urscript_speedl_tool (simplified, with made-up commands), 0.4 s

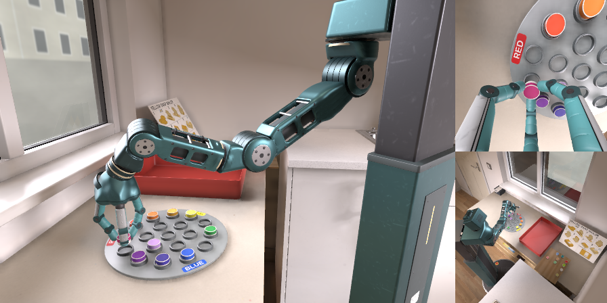R -242 366 583, 0 100 0, 99 0 -11, 25, tips 0 -20 152, 18 10 152, -18 10 152. Base. Camera 1239, 0 27 96, 100 1 0

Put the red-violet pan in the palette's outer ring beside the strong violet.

speedl(in_tool([0.003, -0.001, 0.015, 0.00, 0.00, 0.00]), a=5)
rq_move(239)
set_thumb([0.000, 0.000, 0.000])
set_index([0.000, 0.000, 0.000])
set_middle([0.000, 0.000, 0.000])
set_base([0.000, 0.000, 0.000])
